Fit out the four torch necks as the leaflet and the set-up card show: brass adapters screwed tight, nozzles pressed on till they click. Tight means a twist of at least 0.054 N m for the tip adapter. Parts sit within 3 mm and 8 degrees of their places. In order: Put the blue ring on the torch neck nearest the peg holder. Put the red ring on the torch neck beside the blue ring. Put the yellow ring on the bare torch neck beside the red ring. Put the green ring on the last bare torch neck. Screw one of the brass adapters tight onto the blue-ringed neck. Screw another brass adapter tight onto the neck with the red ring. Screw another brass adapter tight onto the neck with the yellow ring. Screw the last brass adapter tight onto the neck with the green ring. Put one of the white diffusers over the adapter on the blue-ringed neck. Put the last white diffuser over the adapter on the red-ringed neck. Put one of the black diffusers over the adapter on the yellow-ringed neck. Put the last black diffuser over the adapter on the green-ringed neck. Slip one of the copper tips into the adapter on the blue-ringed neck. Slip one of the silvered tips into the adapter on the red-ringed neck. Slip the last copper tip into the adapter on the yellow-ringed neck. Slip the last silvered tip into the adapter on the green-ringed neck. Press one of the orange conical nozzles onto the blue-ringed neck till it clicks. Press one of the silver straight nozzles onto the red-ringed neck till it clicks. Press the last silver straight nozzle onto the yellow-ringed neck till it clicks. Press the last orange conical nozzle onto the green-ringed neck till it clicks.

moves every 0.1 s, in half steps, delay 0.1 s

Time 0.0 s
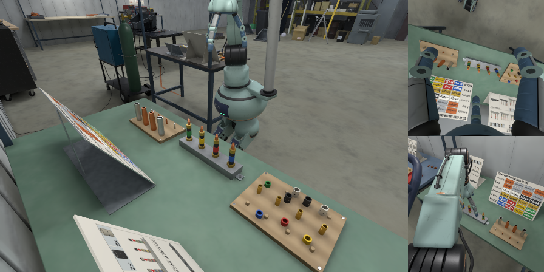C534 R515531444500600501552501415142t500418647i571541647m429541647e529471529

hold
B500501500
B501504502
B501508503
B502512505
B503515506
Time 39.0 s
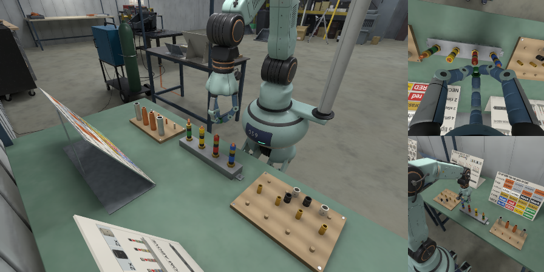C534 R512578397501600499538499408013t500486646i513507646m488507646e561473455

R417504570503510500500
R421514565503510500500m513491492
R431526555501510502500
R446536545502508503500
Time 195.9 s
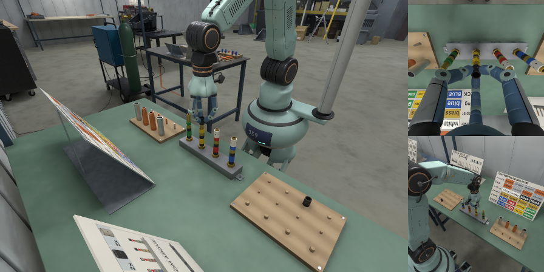C534 R499584405500600500526500404013t500485646i513507646m488507646e555475453

R500510500
R500510500
R500512500
R500512500t500510495i489493494
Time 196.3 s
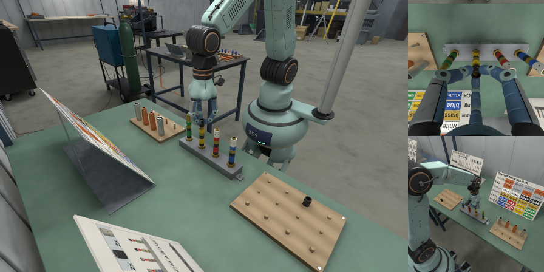C534 R499587405500600500526500404013t500485646i513507646m488507646e555476452

R500510500
R500510500
R500508500
R500504500
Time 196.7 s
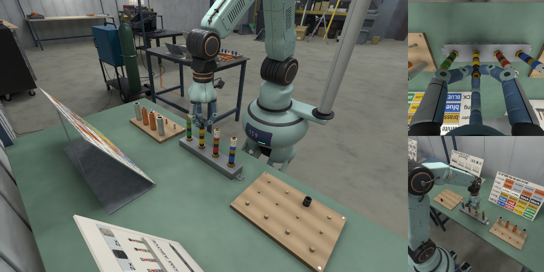C534 R499589405500600500526500404013t500486646i513507646m488507646e554476451

R500500500
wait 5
Rt500505497i494496497m506496496
Rt500501500i499500500m501500500
R500500500t500498500i502501500m498501500
Rt500496500i503502500m497502500
Rt500496500i503502500m497502500
Rt500497500
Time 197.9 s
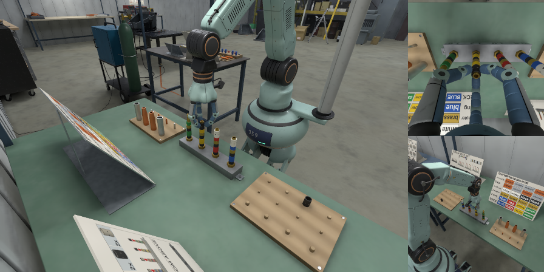C534 R499589405500600500526500404018t500483646i515508646m486508646e554476451

Ri502501500m497502500
Rt500498500i502501500
Rm498501500
hold
Rt500499501
hold
Ri500501500
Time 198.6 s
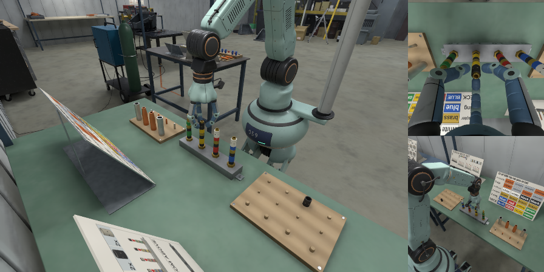C534 R499589405500600500526500404026t500479646i518510646m482510646e554476451

R500490500
R500470500
R505454497
R517450486502506499500
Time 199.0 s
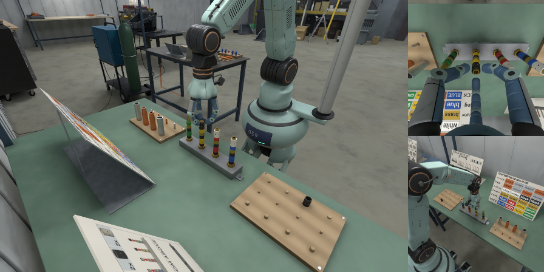C534 R499585405500600500526500404026t500478647i518511646m482510646e555475452

R535456470502512499500
R559472452500516500500
R577486439499520498500
R583498434499520498500
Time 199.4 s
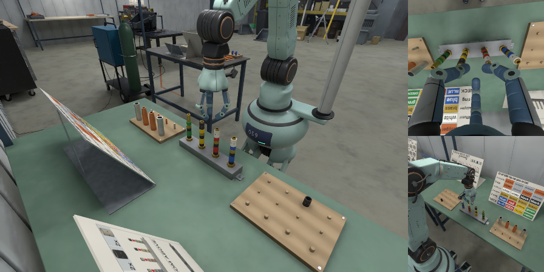C534 R509576397500600500517500401026t500478647i518511646m482510646e560473454

R583504434499520498500
R582510435499520498500
R580514437499520498500
R582518435499520498500
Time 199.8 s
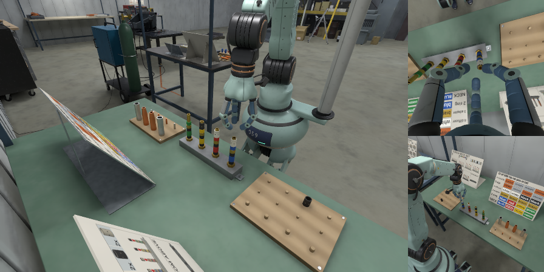C534 R527578383499600501502501400026t500478647i518511646m482510646e563474451

R583522434499522498500
R578524438499520498500
R579526435498520497500
R579530435498520497500
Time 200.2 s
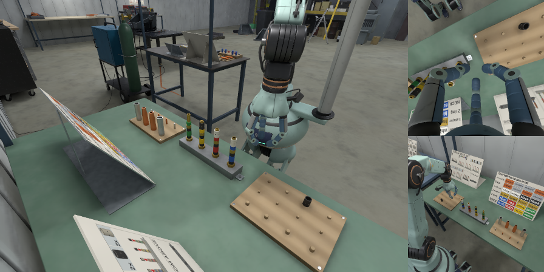C534 R545582369499600501486501401026t500478647i518511646m482510646e564476443

R577534439499520498500
R576538442499520498500
R574544441497520500500
R572552442497522500500
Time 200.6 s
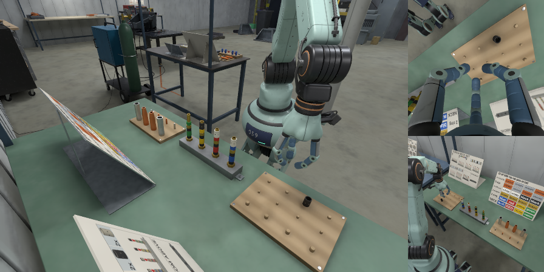C534 R562590356500600501470501405026t500478647i518511646m482510646e567481431

R560558453499520498500
R544564465499516498500
R524556478499512498500
R510542490
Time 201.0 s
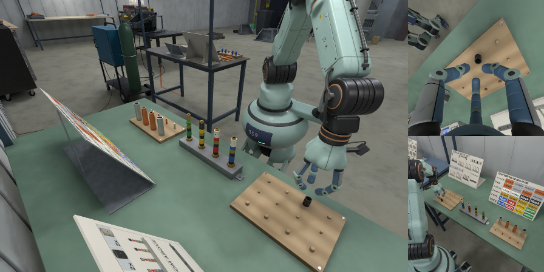C534 R574603346500600501457501410026t500478647i518511646m482510646e571489418

R502526499
R498514501
hold
R500500500
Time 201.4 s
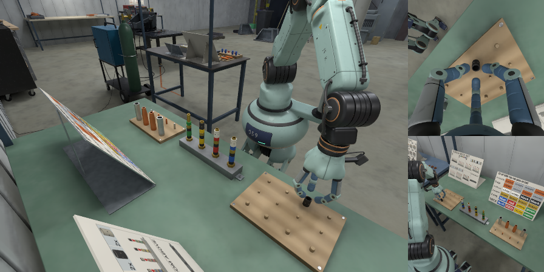C534 R574608346500600500456500410026t500478647i518511646m482510646e571492415

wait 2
R500510500500502500500
R501520502
R501526502
R500524500t500506500i497498501m503498501
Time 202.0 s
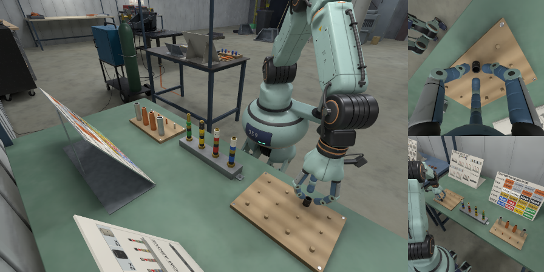C534 R574610346500600500455500411026t500478647i518511646m482510646e571493414

R500516500
Rt500506500i496498500m504498500
Rt500506500i495497500m505497500
Rt500506500i495497500m505497500
